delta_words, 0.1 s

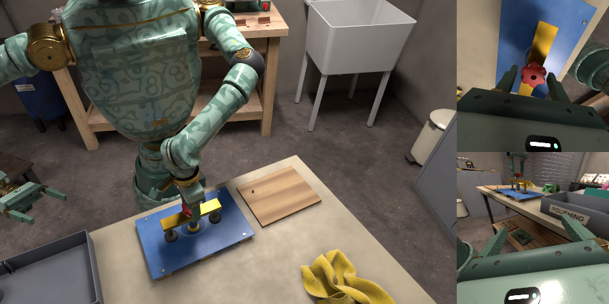R -561 743 547, 94 7 -34, -31 -28 -91, 110. L -112 668 488, 0 100 1, -50 -1 86, 60. Base. Camera 1586, -1 69 73, 100 2 0

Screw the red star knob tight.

L left 1 down 1 ccw 26 tipright 1 B500500500
